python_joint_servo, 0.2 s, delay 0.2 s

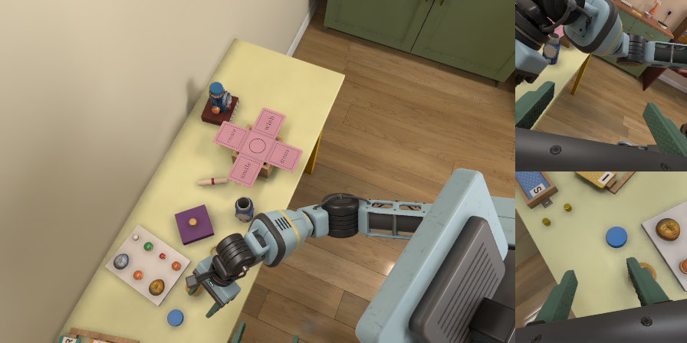R joints 99 -1 -47 66 -125 77 -11, 665 85 110, 32 53 -78, 86 -50 0, 62. L joints 81 41 -26 111 -68 73 -23, 481 111 231, 0 -93 -36, -98 -7 19, 110. Torso joints 337. Camera 466 135 1179, 15 -37 -92, -95 -31 -3
right.servo_j([1.735, -0.018, -0.818, 1.149, -2.182, 1.352, -0.193])
right.gripper.move(0.062)
left.servo_j([1.413, 0.715, -0.457, 1.945, -1.189, 1.279, -0.399])
left.gripper.move(0.110)
torso.move(0.337)

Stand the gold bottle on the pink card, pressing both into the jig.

right.servo_j([1.739, -0.016, -0.827, 1.119, -2.252, 1.319, -0.091])
right.gripper.move(0.045)
